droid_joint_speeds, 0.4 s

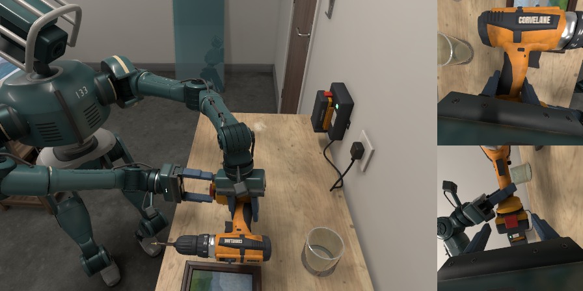R joints 102 -1 -121 89 -13 -48 43, 560 191 136, 75 67 -4, -6 1 -100, 86. L joints 94 24 -80 49 83 -84 152, 676 214 117, 28 -9 -96, -77 -61 -17, 42. Torso joints 324. Camera 962 -82 695, -60 47 -65, 64 77 -3

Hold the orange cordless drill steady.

[0.12, 0.24, -0.06, 0.59, -0.01, -0.32, -0.03, 0.22, -0.13, 0.32, 0.02, 0.32, -0.02, 0.11, -0.05, 0.70, 0.000]
